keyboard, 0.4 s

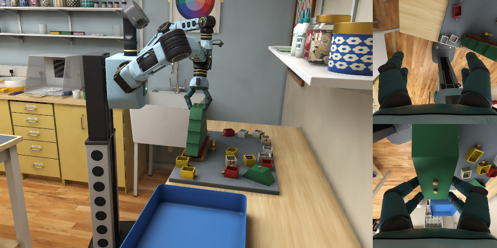R 57 317 1268, -5 95 -31, 98 -1 -21, 46, tips 18 -30 130, 19 32 131, -19 32 131, -19 -30 130. L 105 171 1610, 0 100 0, 5 0 -100, 112, tips 19 66 131, 19 -66 131, -19 -66 131, -19 66 131. Base. Camera 1417, 1 30 95, 100 -2 0

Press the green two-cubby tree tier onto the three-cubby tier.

R> d1 r9 x15
